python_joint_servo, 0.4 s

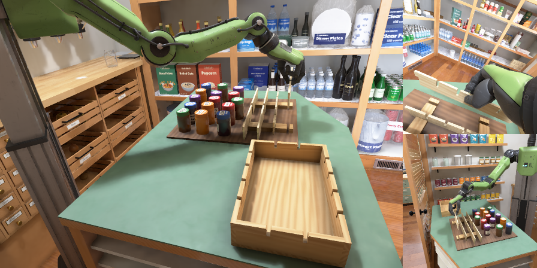R joints 41 21 59 -62 45, 703 -398 1047, 24 12 -96, 66 -75 7, 0, tips 15 39 124, 24 54 125, 7 54 125, -10 41 58. Torso joints 869. Base. Camera 71 -988 1293, 39 80 -46, 88 -47 -8
arm.servo_j([0.719, 0.366, 1.037, -1.078, 0.787])
arm.gripper.move(0.000)
arm.move_thumb(0.015, 0.039, 0.124)
arm.move_index(0.024, 0.054, 0.125)
arm.move_middle(0.007, 0.054, 0.125)
arm.move_ring(-0.010, 0.041, 0.058)
torso.move(0.869)
base.move(0.000, 0.000, 0.000)

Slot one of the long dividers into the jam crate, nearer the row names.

arm.servo_j([0.678, 0.392, 1.079, -1.079, 0.827])
arm.move_thumb(0.017, 0.060, 0.115)
arm.move_index(0.022, 0.044, 0.121)
arm.move_middle(0.005, 0.044, 0.120)
arm.move_ring(-0.010, 0.041, 0.059)
